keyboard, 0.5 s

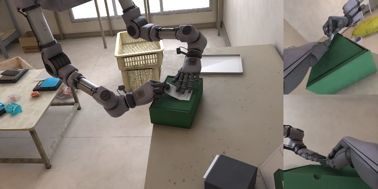R 22 599 954, 87 30 40, 46 -81 -37, 0, tips 15 39 124, 21 49 125, 5 55 122, -12 43 56, -28 40 51. L 111 662 1023, -13 96 -25, 33 28 90, 29, tips 56 -104 74, 30 -141 100, 5 -154 102, -20 -145 97, -44 -120 88. Base. Camera 1512, -7 54 84, 99 13 0

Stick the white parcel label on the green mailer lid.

R> thumb -2 -2 1 index 0 2 1 middle 0 0 1 L> d5 f28 w10 i3 l2 x9 index 0 1 1
